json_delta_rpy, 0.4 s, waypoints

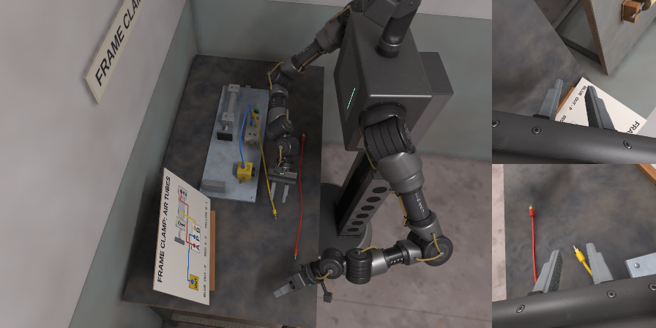R 329 201 99, 14 68 -72, 98 -20 0, 36. L 333 566 138, 70 27 -66, 55 38 74, 34. Base. Camera 450 846 1389, 0 -53 -85, -100 -1 0

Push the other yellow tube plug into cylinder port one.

{"right": {"position": {"x": 3.9, "y": 9.2, "z": -47.8}, "rotation": {"roll": 0.0, "pitch": 0.0, "yaw": 3.2}}, "left": {"position": {"x": 0.3, "y": 0.2, "z": -0.3}}}
